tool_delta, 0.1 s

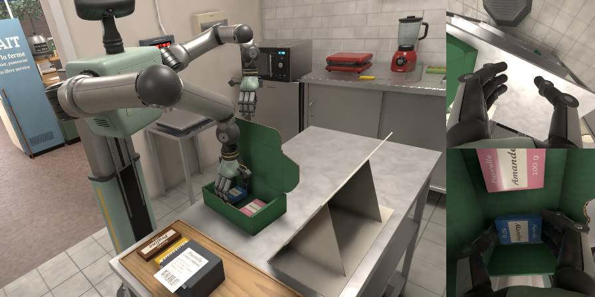R -25 610 879, 0 100 0, -77 1 -64, 70, tips 0 -47 145, 23 41 147, 0 41 147, -23 41 147. L 71 431 1218, -8 99 -15, 41 17 89, 46, tips 0 33 145, 23 -31 146, 0 -31 147, -23 -31 146. Base. Camera 1516, -5 44 90, 99 11 0

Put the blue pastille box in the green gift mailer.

R499500517500500500485t500511500i500494500m500494500r500493499 L501500500t500500500i500501500m500499500r500500500 B500500500
